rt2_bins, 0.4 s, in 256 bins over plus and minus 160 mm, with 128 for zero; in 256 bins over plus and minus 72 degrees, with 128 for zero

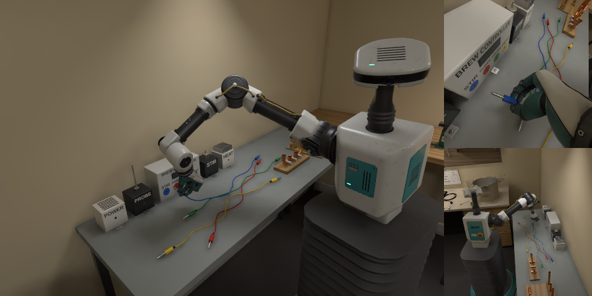R 407 -518 78, 27 -23 -93, -95 -23 -22, 8, tips 15 33 125, 25 56 126, 7 55 125, -10 43 56, -22 42 51. Base. Camera 812 315 661, -53 -74 -40, -80 60 -4

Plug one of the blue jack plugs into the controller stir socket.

0 136 104 108 155 125 115 255 128 128 128 128 128 128 128 128 128 128 128 128 128 128 128 128 128 128
